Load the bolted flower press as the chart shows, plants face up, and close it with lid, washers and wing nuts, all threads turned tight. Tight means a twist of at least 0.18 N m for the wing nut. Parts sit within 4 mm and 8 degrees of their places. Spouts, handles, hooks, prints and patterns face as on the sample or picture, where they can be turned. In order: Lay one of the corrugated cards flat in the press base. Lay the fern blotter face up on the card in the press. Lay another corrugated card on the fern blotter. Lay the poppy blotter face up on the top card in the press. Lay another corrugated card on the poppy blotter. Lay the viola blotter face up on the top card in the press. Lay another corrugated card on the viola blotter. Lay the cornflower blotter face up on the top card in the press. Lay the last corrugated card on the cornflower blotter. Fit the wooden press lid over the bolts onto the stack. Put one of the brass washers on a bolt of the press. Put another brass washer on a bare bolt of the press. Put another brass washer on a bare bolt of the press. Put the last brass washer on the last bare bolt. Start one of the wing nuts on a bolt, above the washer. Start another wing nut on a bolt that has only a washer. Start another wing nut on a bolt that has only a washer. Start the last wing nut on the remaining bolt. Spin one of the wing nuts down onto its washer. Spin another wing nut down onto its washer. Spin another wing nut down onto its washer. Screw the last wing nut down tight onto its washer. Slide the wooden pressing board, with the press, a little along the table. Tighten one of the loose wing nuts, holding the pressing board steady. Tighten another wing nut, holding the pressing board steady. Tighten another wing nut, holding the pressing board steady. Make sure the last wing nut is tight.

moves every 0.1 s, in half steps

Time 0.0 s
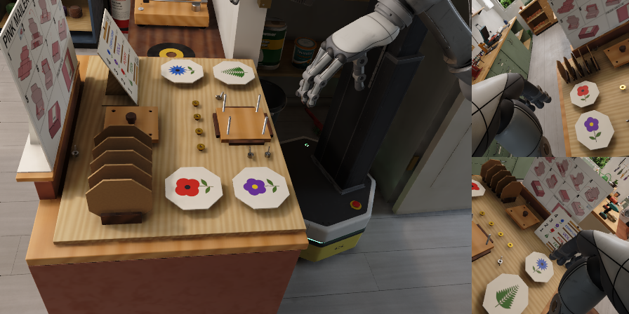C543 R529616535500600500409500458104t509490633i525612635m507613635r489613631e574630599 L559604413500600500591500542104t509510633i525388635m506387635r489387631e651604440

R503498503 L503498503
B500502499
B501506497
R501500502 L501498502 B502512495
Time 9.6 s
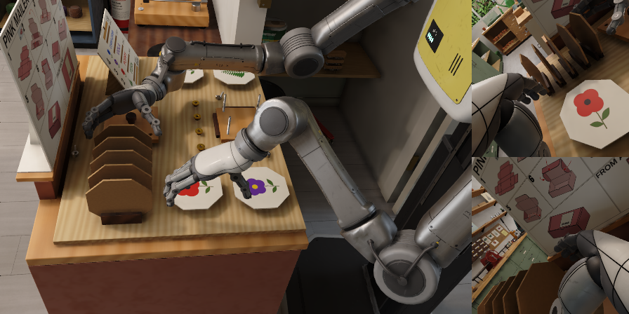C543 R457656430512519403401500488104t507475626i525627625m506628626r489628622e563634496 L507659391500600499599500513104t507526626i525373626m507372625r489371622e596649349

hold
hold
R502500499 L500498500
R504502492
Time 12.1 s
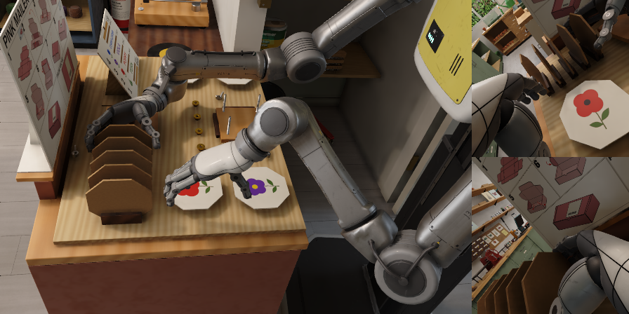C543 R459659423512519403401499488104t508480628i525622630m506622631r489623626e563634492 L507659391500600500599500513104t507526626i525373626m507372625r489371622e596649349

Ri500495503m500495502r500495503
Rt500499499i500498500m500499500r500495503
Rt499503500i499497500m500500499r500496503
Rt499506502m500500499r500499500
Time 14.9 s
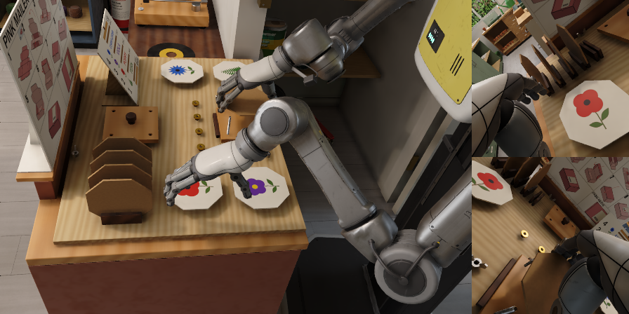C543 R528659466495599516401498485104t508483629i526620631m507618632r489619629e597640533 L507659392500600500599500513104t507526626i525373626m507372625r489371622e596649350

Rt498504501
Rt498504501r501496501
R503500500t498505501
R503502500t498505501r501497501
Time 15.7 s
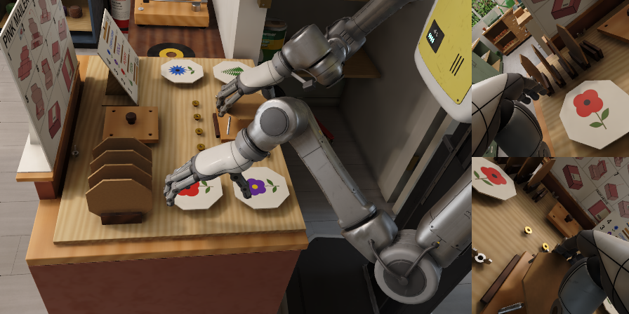C543 R529663466496599516401498485104t508483629i525620631m507618632r489619629e599640533 L507659392500600500599500513104t507526626i525373626m507372625r489371622e596649350

R502540499t498504501e514498507
R502540499t498504501e514498507
R503534500t498505501e514502504
R503522500t498505501r500497501
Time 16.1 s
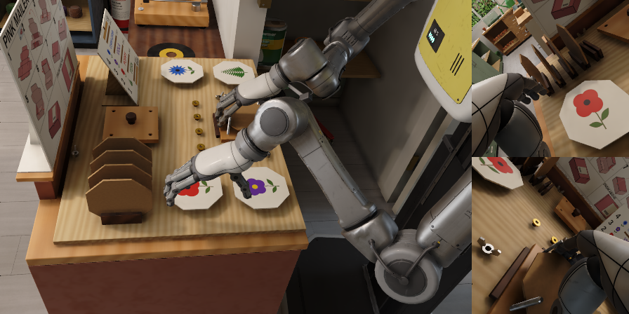C543 R529671466496599517401498485104t508483629i525620631m507618632r489619629e602641534 L507659392500600500599500513104t507526626i525373626m507372625r489371622e596649350

R502508499t498505501
Rt498505501
Rt498505501
R502498499500498500500t498505501
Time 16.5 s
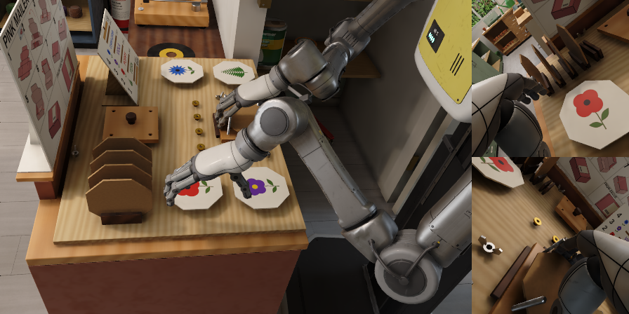C543 R529672466496599516401498485104t508483629i525620631m507618632r489619629e603641534 L507659392500600500599500513104t507526626i525373626m507372625r489371622e596649350

Rt497504501r501496501
Rt497504500
Rt497505500
Rt497505501r501497501
Rt497504501
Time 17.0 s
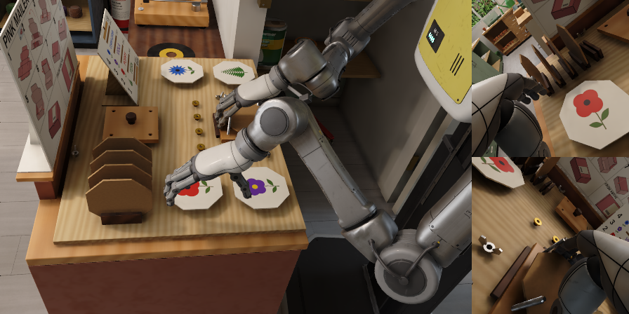C543 R529672466496599516401498485104t508483629i525620631m507618632r489619629e603641534 L507659392500600500599500513104t507526626i525373626m507372625r489371622e596649350

R500500497t497504501
Rt497505501
Rt497505500
R503498497t497505500
Rt498503500i500497501r501497501
Rt499501500i500499500m500499500r500499500
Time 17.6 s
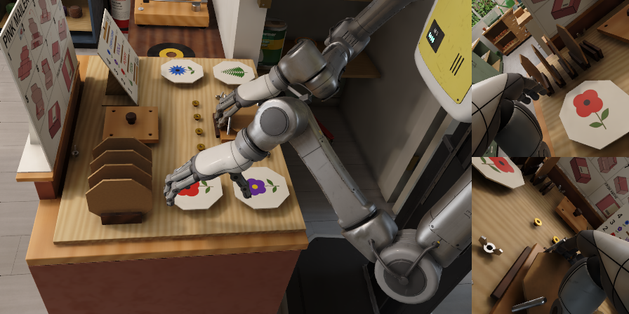C543 R529672466496599516401498485104t508484629i525620631m507618632r489619629e603641534 L507659392500600500599500513104t507526626i525373626m507372625r489371622e596649350

Rt500499500i500501500m500501500r500501500
Rt500499500i500501500r500501499
Rt500499499i500500499m500501499r500501499
Rt500499499i500500499m500501498r500501499
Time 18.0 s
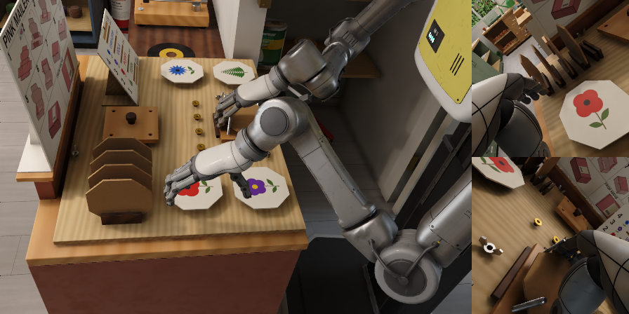C543 R529672466496599516401498485104t508482628i524621630m507619632r489621628e603641534 L507659392500600500599500513104t507526626i525373626m507372625r489371622e596649350

Rt500496499i500503498m500503498r500503498
Rt499492498i501508494m500507495r500508494
Ri501508494m500507496
Rt500497499m500505497
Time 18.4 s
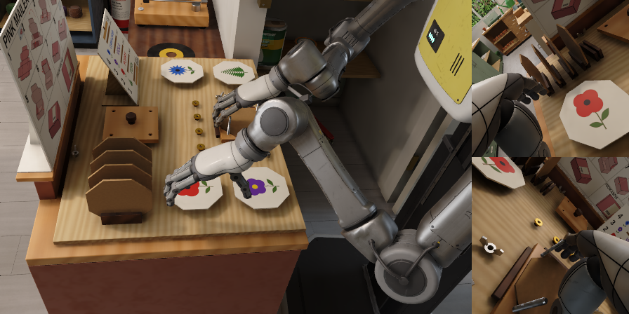C543 R529672466496599516401498484104t507474626i525629624m507626627r488628622e603641534 L507659392500600500599500513104t507526626i525373626m507372625r489371622e596649350

R501494502i500501500r500501499
R501474502i500498501
R499454508498500501500
R497454544496500498500i500498501
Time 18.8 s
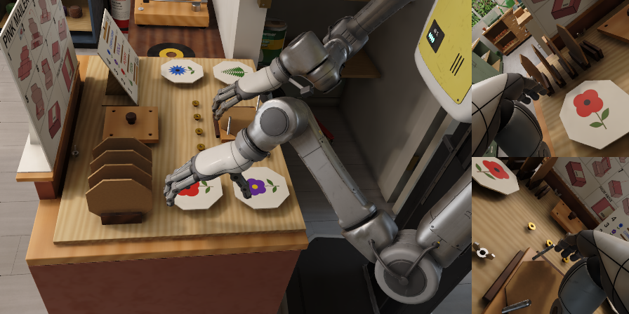C543 R528667467495599516401498485104t507475626i525628625m507627626r488628622e601640535 L507659392500600500599500513104t507526626i525373626m507372625r489371622e596649349

R495468582493502498500
R493480604492502499500e537444589
R494488612492500499500
R492492613493500498500
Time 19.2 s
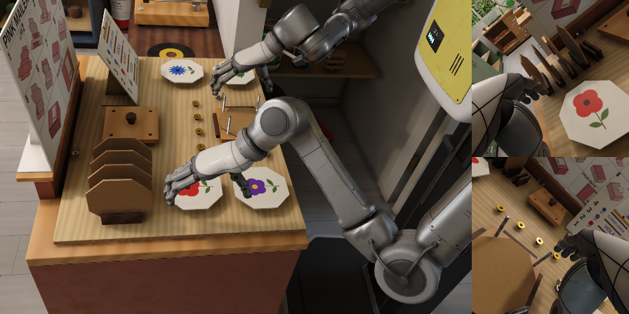C543 R526662490497600509401499485104t507475626i525627625m507628626r488628622e609629552 L507659392500600500599500513104t507526626i525373626m507372625r489371622e596649350

R491492609493502498500
R491492609492502499500
R491492609492502499500
R492498603492502499500
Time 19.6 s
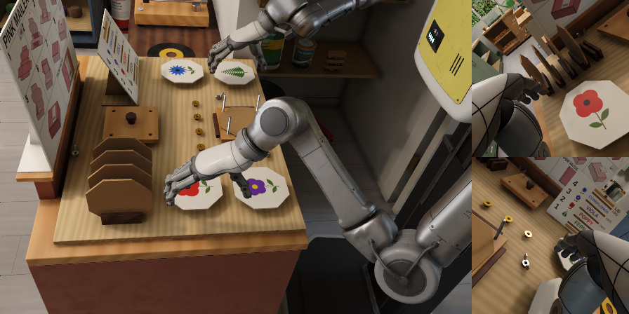C543 R523661514499600503401500486104t507475626i525627625m507628626r488628622e619613567 L507659392500600500599500513104t507526626i525373626m507372625r489371622e596649350

R494506590493502498500e526436538
R496516558
R498524525
R502518506500500500500
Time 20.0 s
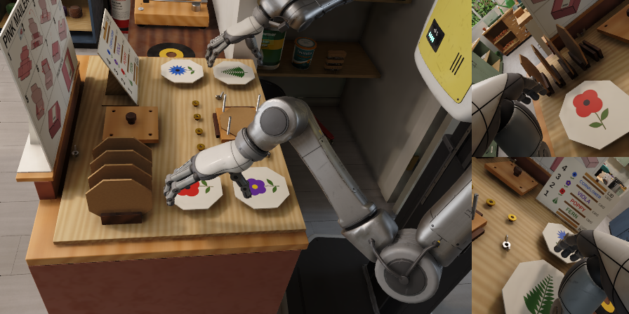C543 R522665525501600500401501486104t507475626i525627625m507628626r488628622e623605572 L507659392500600500599500513104t507526626i525373626m507372625r489371622e596649349

hold
hold
hold
R502510499
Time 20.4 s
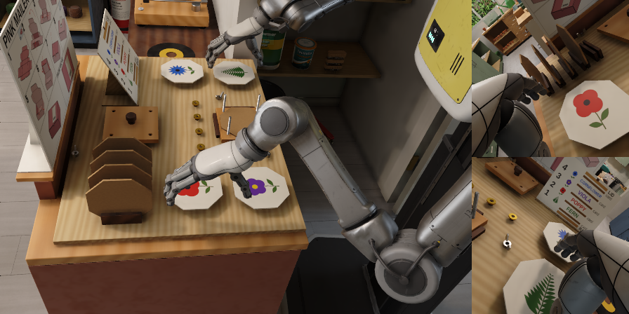C543 R522665525500600500401500486104t507475626i525627625m507628626r488628622e623605572 L507659392500600500599500513104t507526626i525373626m507372625r489371622e596649349

R502524499
R503528497
R503526495
R502522496
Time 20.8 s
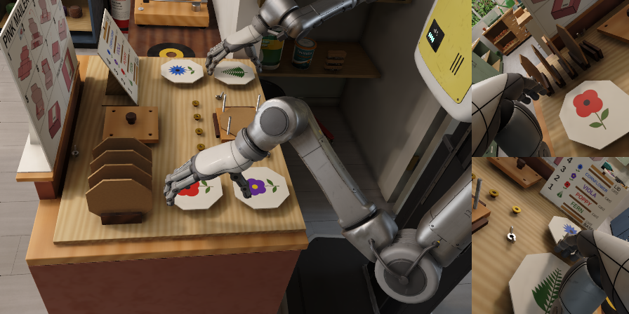C543 R522672525501600500401501486104t507475626i525627625m507628626r488628622e624609570 L507659392500600500599500513104t507526626i525373626m507372625r489371622e596649349

R502516499501500502500
R502508499
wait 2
Rt500502500i500499501m500498501r500499501
Rt501505502i500495504m500495504r500495504
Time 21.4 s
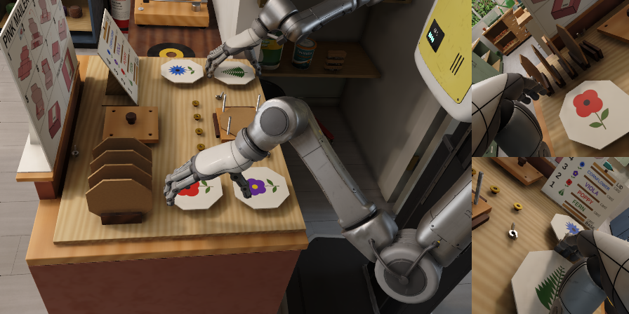C543 R522674525500600500401500486104t507476626i525627626m507627626r488628622e624610569 L507659392500600500599500513104t507526626i525373626m507372625r489371622e596649349

Rt501505502i500494504m500495504r500492506
Rt501505502i500494504m500495504r500495504
Ri500494503m500494503r500494503
hold
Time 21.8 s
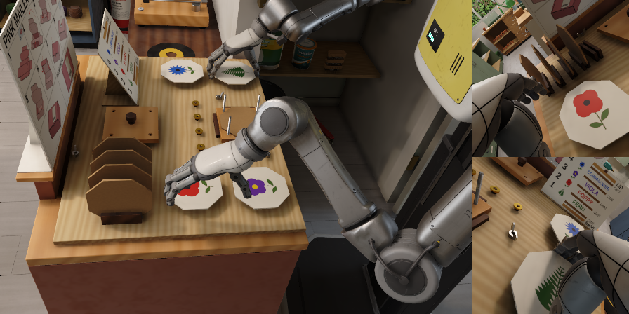C543 R522674525500600500401500486104t508481628i525621630m507621631r489621627e624610569 L507659392500600500599500513104t507526626i525373626m507372625r489371622e596649349

Rt499499500i500498501m500499500r500495503
Rt499504501i500498500m500500499
Rt500506502r500499500
Rt500509502i500495502m500496501r500498500
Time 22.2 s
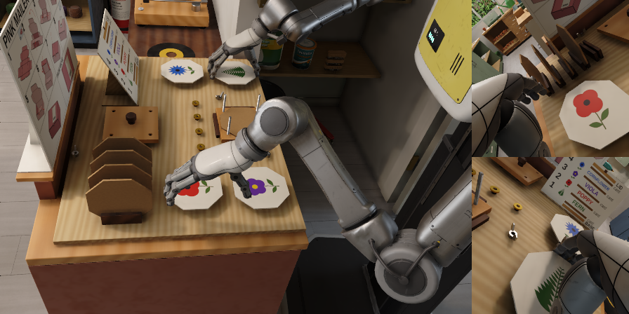C543 R522674525500600500401500486104t508482628i525620630m506618631r489619629e624610569 L507659392500600500599500513104t507526626i525373626m507372625r489371622e596649349

R502496499t500507502
R502480499t499505501i499493503m500497502r500498501
R502460493t499504501
R504444473t499505501
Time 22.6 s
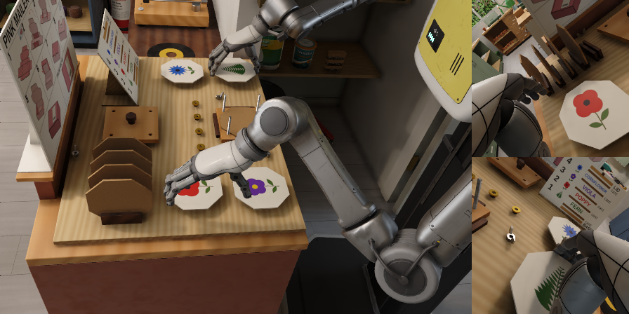C543 R522670524500600500401500486104t508483629i525620631m506618633r489619629e624608570 L507659392500600500599500513104t507526626i525373626m507372625r489371622e596649349

R505436449t499505501r500497501
R508450425t499505501
R510470409497500500500t499505501
R509480401t499505501
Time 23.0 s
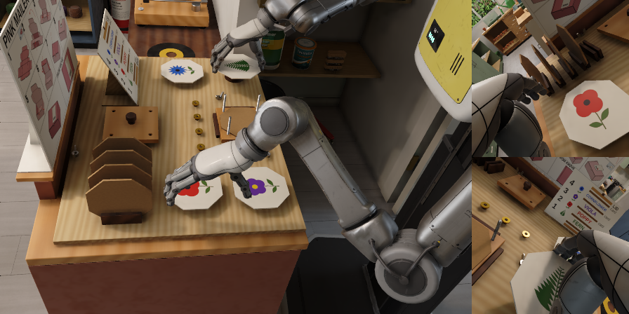C543 R524660510500600499401500487104t508483629i525620631m506618633r488619629e619612568 L507659392500600500599500513104t507526626i525373626m507372625r489371622e596649349

R508480403t499505501
R509480401t499505501
R509480401t499505501i500494503
R509480401499500498500t499505501e440546446
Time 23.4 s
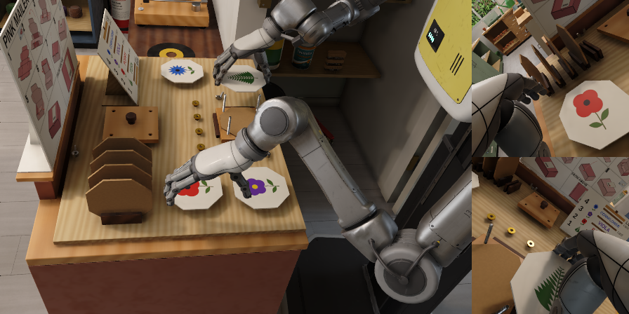C543 R526656489500600499401500487104t508483629i525620631m506618633r488619629e609624557 L507659392500600500599500513104t507526626i525373626m507372625r489371622e596649350

R510482403t499505501e440542443
R508494413497498500500t499505501i500493502
R507510427t499505501
R507520455t498505501
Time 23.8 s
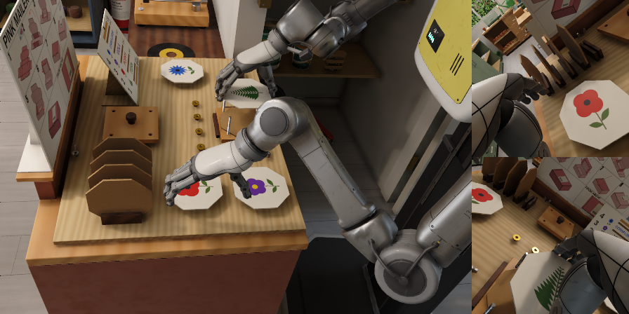C543 R527655472500600498401500486104t508483629i525620631m506618633r488619629e600633544 L507659392500600500599500513104t507526626i525373626m507372625r489371622e596649350

R506524482t498505501
R503516497t498505501
R501506502t498505501m500498500
Rt498505501
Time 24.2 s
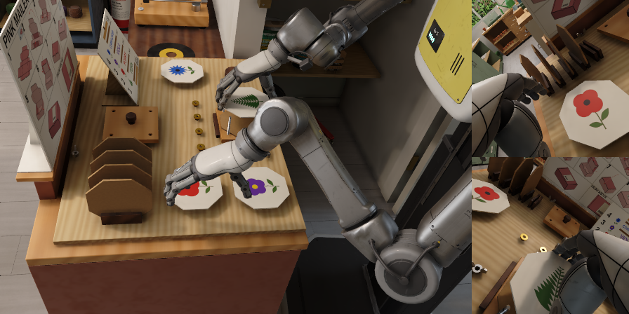C543 R528659468500600498401500486104t508483629i525620631m506618633r489619629e601635542 L507659392500600500599500513104t507526626i525373626m507372625r489371622e596649350

R502498499t498505501r501497501
R502498499t498505501
R502504499500502500500t498505501
R502512499t498505501r500497501
R502520499t498505501
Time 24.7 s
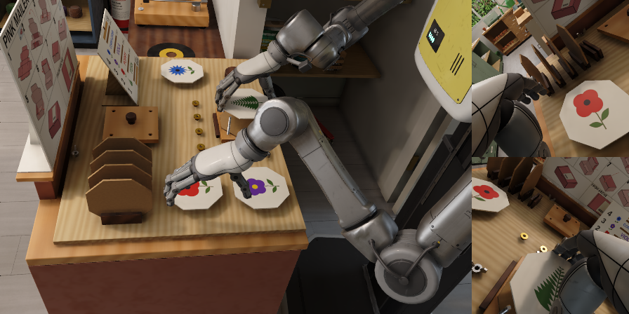C543 R528660468501600497401500487104t508483629i525620631m507618633r489619629e602635542 L507659392500600500599500513104t507526626i525373626m507372625r489371622e596649349

R502526499t498505501
R503534500t498505501i499494502
R503540500t498505501
R502534499t498506501
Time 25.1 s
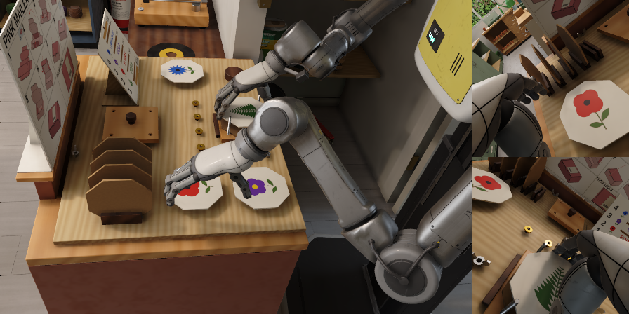C543 R528668468501600498401500487104t508483629i525620631m507618633r489619629e605637541 L507659392500600500599500513104t507526626i525373626m507372625r489371622e596649349

R502524499t499506501
R502514499t498505501
Rt498505501
Rt498505501
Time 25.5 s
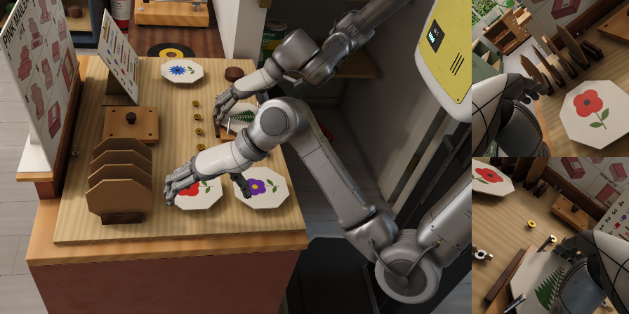C543 R528671468501600497401500487104t508483629i525620631m507618633r489619629e607637541 L507659392500600500599500513104t507526626i525373626m507372625r489371622e596649349

Rt498505501
Rt499504501i500495502r500498501
Rt500501500i500498501m500499500r500499500
Rt500500499i500501500m500501500r500500499
Rt500499499m500501499r500501499
Ri500501499m500501499
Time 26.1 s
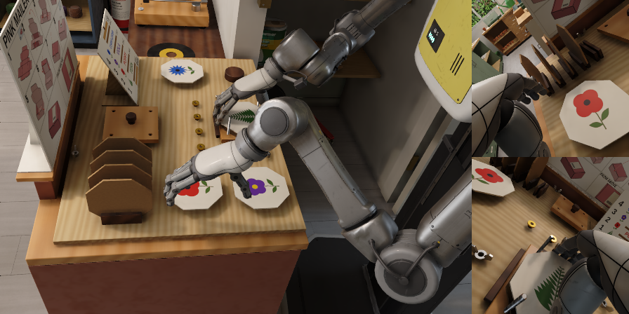C543 R528671468501600497401500487104t508482628i525622630m507619632r489620628e607637541 L507659392500600500599500513104t507526626i525373626m507372625r489371622e596649349

Rt500499500m500501499r500501499
Rt500497499i500503497m500503498r500503498
Rt499491497i500506495m500508494r500508495
Rt499493498r500507495
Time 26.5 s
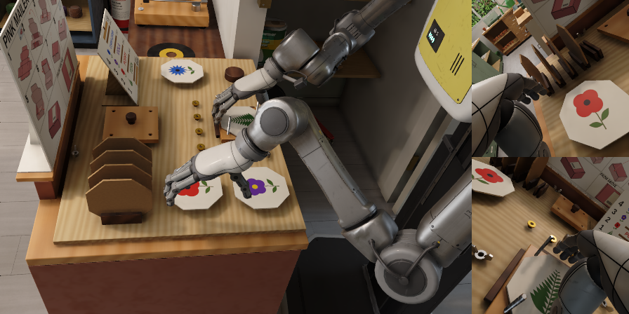C543 R528671468501600497401500487104t507476626i525626626m507625628r489626624e607637541 L507659392500600500599500513104t507526626i525373626m507372625r489371622e596649349

Rt500497499
R503494500e494496505
R502476499e487494506
R495458497497500500500e478492505
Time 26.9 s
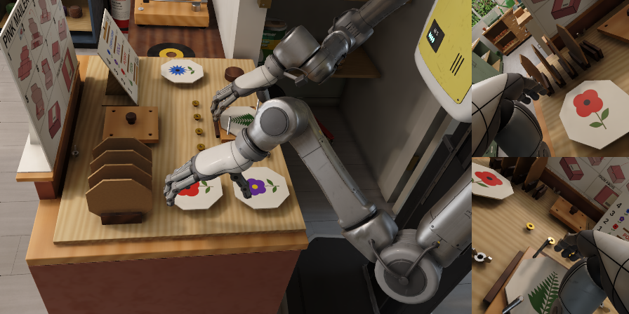C543 R528668468500600497401500487104t507475626i525628625m507627626r489628622e606637541 L507659392500600500599500513104t507526626i525373626m507372625r489371622e596649349

R467450491483500498500e467488507
R436454486466500497500e458484506
R416464484458500496500
R407472481452500496500
